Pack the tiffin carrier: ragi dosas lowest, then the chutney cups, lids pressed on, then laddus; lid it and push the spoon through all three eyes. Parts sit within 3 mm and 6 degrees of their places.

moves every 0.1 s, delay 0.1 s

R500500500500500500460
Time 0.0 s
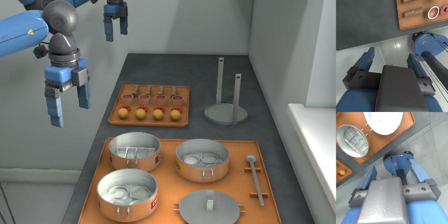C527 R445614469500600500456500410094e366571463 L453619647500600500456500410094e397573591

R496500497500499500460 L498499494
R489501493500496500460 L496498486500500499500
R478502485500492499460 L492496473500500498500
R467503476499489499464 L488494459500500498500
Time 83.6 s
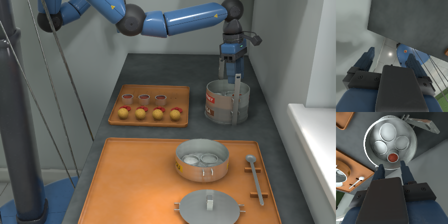C527 R558633572512599493555500583046e474581565 L450626706513599511514509401094e387604653

R450507514502500505500
R448512515502500505500
R448512515503500505500
R449512515503500505500
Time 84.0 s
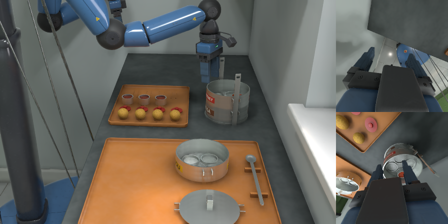C527 R536636578505600496555500583056e458592565 L449626706513599511514509401094e387604653

R449512515503500504500
R448512515503500504500
R448512514502500505500
R449512515502500505500
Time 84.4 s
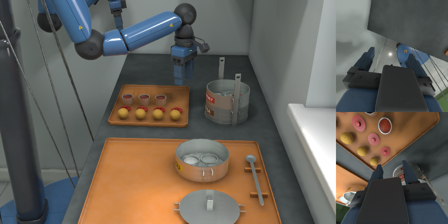C527 R514641585500600501555500583056e441600564 L449626706513599511514509401094e387604653

R449511515503500505500
R449511514503500505500
R450511514503500504500
R450511515503500504500
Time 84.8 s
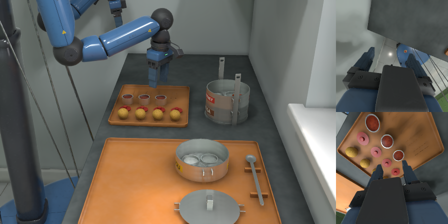C527 R491646592493600504555500583056e425604561 L449626706513599511514509401094e387604653

R450511514503500504500
R452511513503500504500
R458511512502500504500
R473511508502500503500
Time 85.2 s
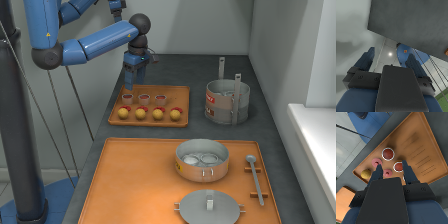C527 R470651598488599508555500583056e410605555 L449626706513599511514509401094e387604653

R488512503
R497508501
R500502500500500501500
hold
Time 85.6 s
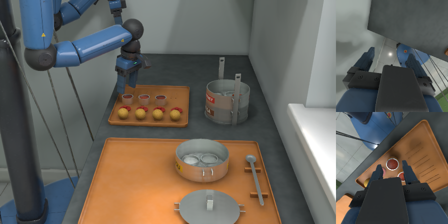C527 R464654600486599510555500583056e405605552 L449626706513599511514509401094e387604653

R500500500
hold
hold
hold
R500505500
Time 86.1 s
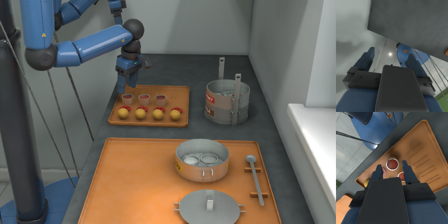C527 R464654600485598510555500583056e405605552 L449626706513598511514509401094e387604653

R500511500
R500517499
R500520499
R500516500
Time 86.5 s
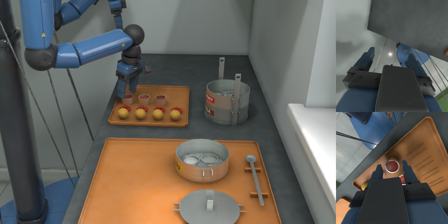C527 R464660599485598509555500583056e405605552 L449626706513599511514509401094e387604653

R500510500
R500505500
hold
hold
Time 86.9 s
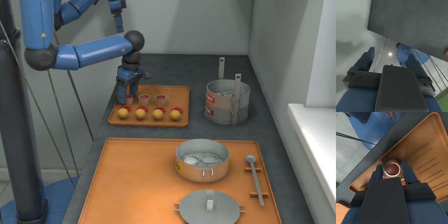C527 R464664599485598509555500583056e405605552 L449626706513599511514509401094e387604653

R500499500500499500483
hold
hold
hold
hold
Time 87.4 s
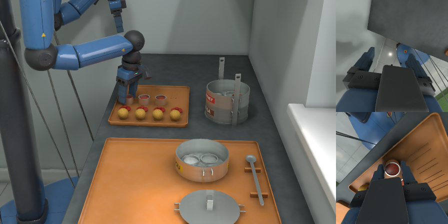C527 R464664599485598509555500584042e405605552 L449626706513599511514509401094e387604653

R500500500500501500496
R500500500500500500496
hold
hold
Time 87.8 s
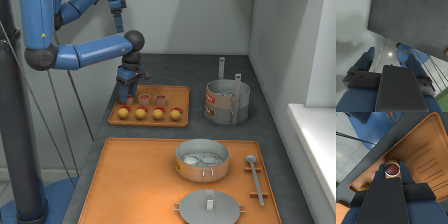C527 R465664599485598509555500584041e405605552 L449626706513599511514509401094e387604653

hold
R500491500
R501481500
R509471498
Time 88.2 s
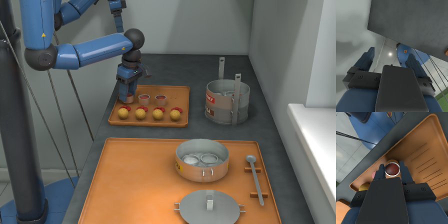C527 R465661599485598509555500584041e405605552 L449626706513599511514509401094e387604653

R519465496
R533471493500500500500
R544481491500500499500
R549486490500500498500
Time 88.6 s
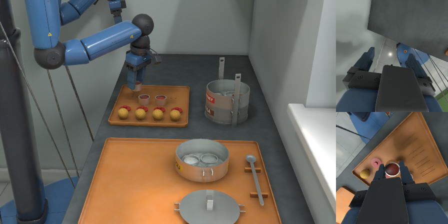C527 R475649597486598510555500584041e411605556 L449626706513598511514509401094e387604653

R550486490501500497500
R549486490501500497500
R549487490500500497500
R549487490
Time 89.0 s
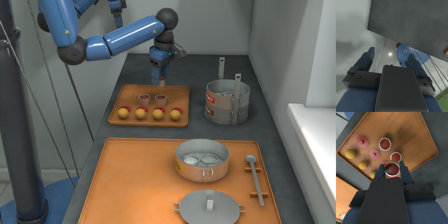C527 R497643592489599511555497584041e428603561 L450626706513599511514509401094e387604653

R549486489
R548486489
R548487490499500500500
R548489490499500502500
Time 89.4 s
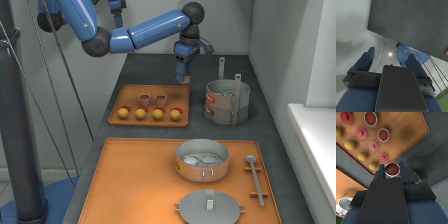C527 R516638588489599511555497584041e447598564 L449626706513598511514509401094e387604653

R548491490499501502500
R546495491499501502500
R541499493
R528503496500500500500
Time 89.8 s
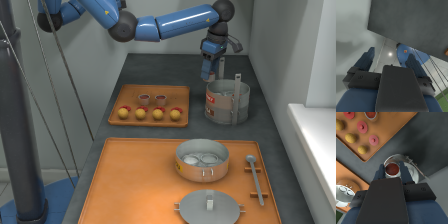C527 R540634583485598509555500583041e467586565 L450626706513598511514509401094e387604653

R514506498
R504505499
R500501500
hold
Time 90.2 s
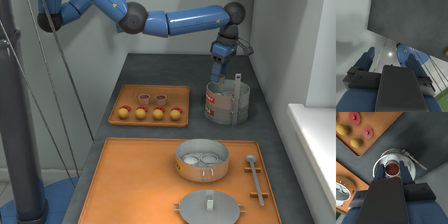C527 R546636582485598509555500583041e475579565 L450626706513599511514509401094e387604653

hold
hold
R500509500
R499518500
R499524499
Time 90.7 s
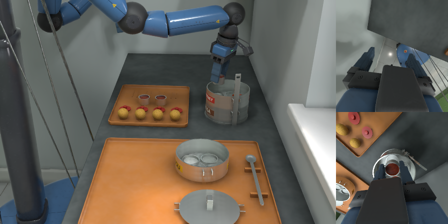C527 R546638582486599509555500583041e475579565 L450626706513599511514509401094e387604653

R500527499
R500522500
R500513500500500500510
R500506500500500500505
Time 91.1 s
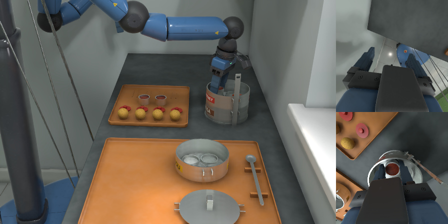C527 R546649582485598509555500583041e476578565 L449626706513599511514509401094e387604653

hold
hold
hold
hold
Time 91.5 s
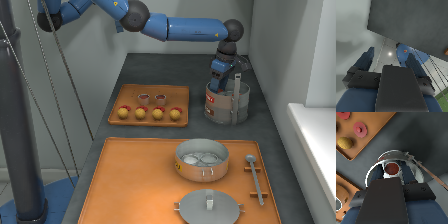C527 R546650582485598510555500583046e476578565 L449626706513599511514509401094e387604653

hold
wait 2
R500490500
R500479500
R500466500500501500500
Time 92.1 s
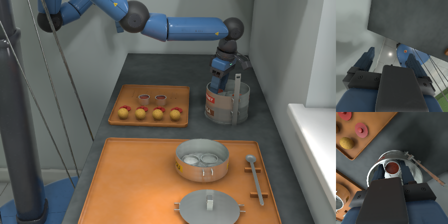C527 R546647582485598509555500583046e476578565 L450626706513599511514509401094e387604653

R497458501500502500510
R482470506500504500500
R466491511500506500500
R456508513500507501500
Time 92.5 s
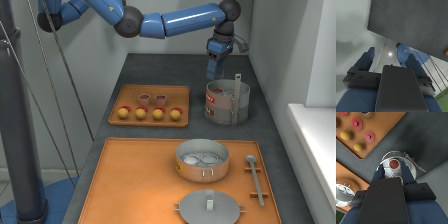C527 R543634583486599510558500581046e472582565 L450626706513599511514509401094e387604653

R452516514500506501500
R452520514500506501500
R453521514500506500500
R453521514501506500500
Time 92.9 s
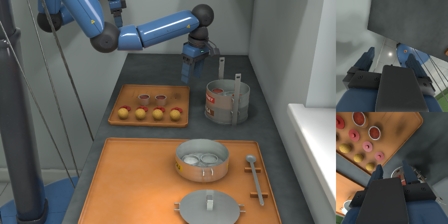C527 R520641590487599511567500574056e453595565 L449626706513599511514509401094e387604653

R453520514501506501500
R456519513500506501500
R461519512500505500500
R475517507500503500500
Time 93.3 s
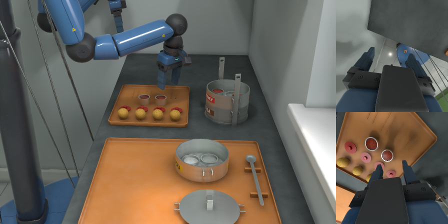C527 R500650596489599513573500568056e434602563 L449626706513599511514509401094e387604653

R489514503
R497508501
hold
hold
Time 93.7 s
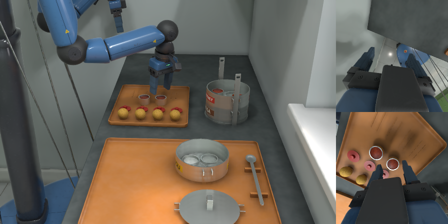C527 R495655597489599513575500567056e427603562 L449626706513599511514509401094e387604653

hold
hold
R501505500
R501512500
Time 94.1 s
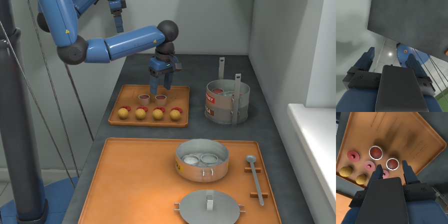C527 R496655597489599513574500567056e428603562 L449626706513598511514509401094e387604653

R501517500
R501519500500501500500
R500516499
R500510499
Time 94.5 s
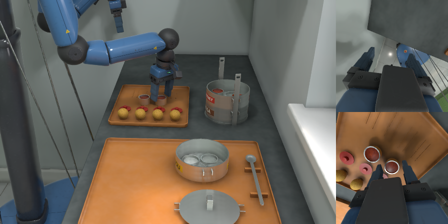C527 R496662597488598513575500566056e428603562 L450626706513599511514509401094e387604653

R500505500
hold
hold
R500500500500500500482
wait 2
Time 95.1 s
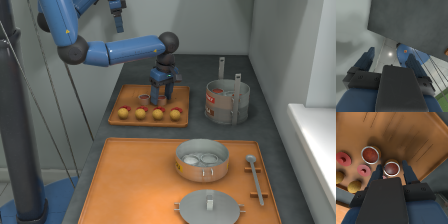C527 R496664597489599513575500566056e428603562 L449626706513599511514509401094e387604653

hold
hold
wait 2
R499499500500500500496
hold
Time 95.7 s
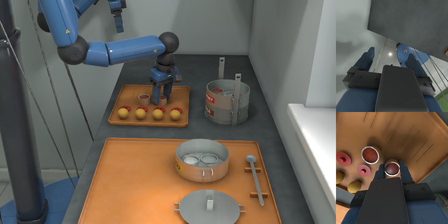C527 R496664597489599513575500566041e428603562 L449626706513599511514509401094e387604653

hold
hold
R501490500500501500500
R502480500500503500500
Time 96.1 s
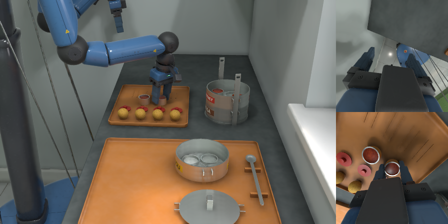C527 R496664597489599513575500566041e428603562 L449626706513599511514509401094e387604653

R507469498500508500500
R514463495500513500500
R522469493500516500500
R527480491500518501500
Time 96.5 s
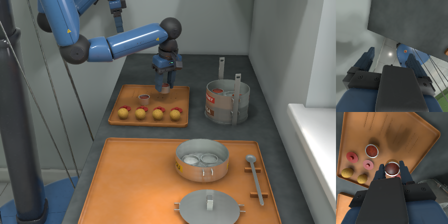C527 R500650596491599515584499554041e430603562 L449626706513598511514509401094e387604653

R530484490500519501500
R531485489500519500500
R530485490500518499500
R530484490500518499500
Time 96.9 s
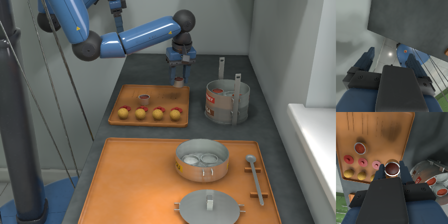C527 R514643591495598517596500528041e439601563 L450626706513599511514509401094e387604653

R530484489500519500500
R530485490500519500500
R531488492500518500500
R533490493500518500500
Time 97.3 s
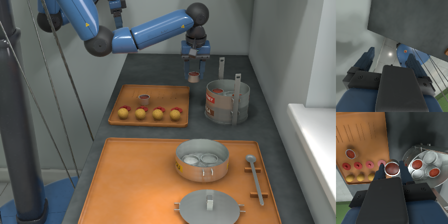C527 R527636587500598518600500499041e449597563 L449626706513598511514509401094e387604653

R536494496500519500500
R538497499500519500500
R538499499499518499500
R538499499499518499500
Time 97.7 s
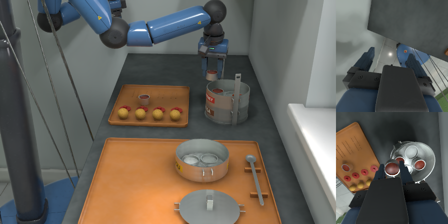C527 R543634585504598517596501471041e461590563 L449626706513598511514509401094e387604653

R536499500500518499500
R532500500500516499500
R522504500500511500500
R512506500500506500500
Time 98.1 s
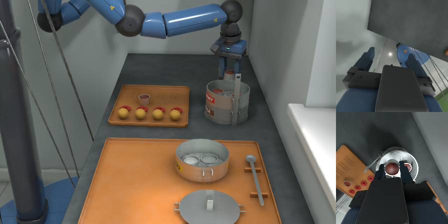C527 R558635585509599515585500448041e473581565 L450626706513599511514509401094e387604653

R504504499
hold
hold
hold
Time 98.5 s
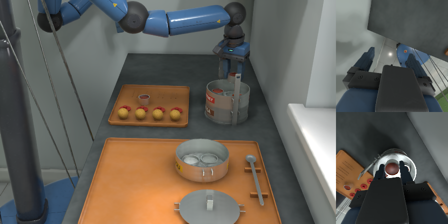C527 R560636584509599514584500445041e476579565 L449626706513599511514509401094e387604653

R500500501
hold
hold
hold
R500508499
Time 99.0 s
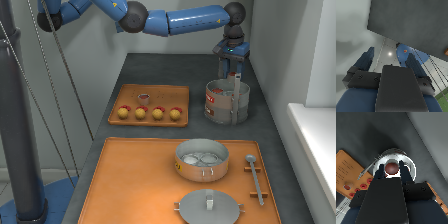C527 R560637585509599514584500445041e476579565 L450626706513599511514509401094e387604653

R500518499
R499526499
R499528500500501499500
R500523500
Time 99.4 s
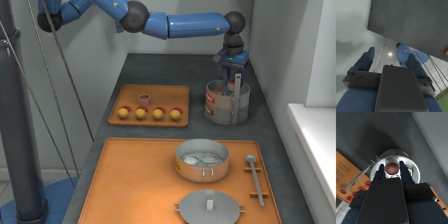C527 R560645584509599515584500445041e476578565 L449626706513599511514509401094e387604653

R500514500500500500510
R500506500500500500505
hold
R499500500
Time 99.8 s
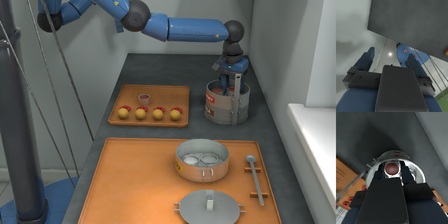C527 R560651584510598515583500445051e477577565 L449626706513599511514509401094e387604653

hold
hold
hold
hold
R500490500
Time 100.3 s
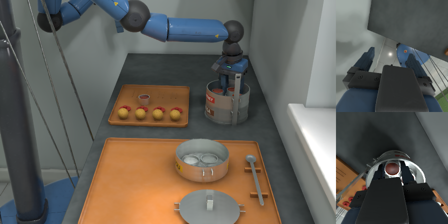C527 R560651584510598514583500445046e477578565 L449626706513599511514509401094e387604653

R500479500
R500464500499500501500
R496456500498500502510
R479468501496500502500
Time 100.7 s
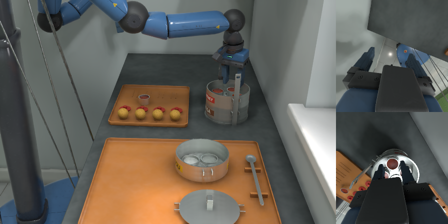C527 R560639584509599513583500445046e476579565 L450626706513599511514509401094e387604653

R461488502495500503500
R450503503495500504500
R447510503495500504500
R445514503495499504500
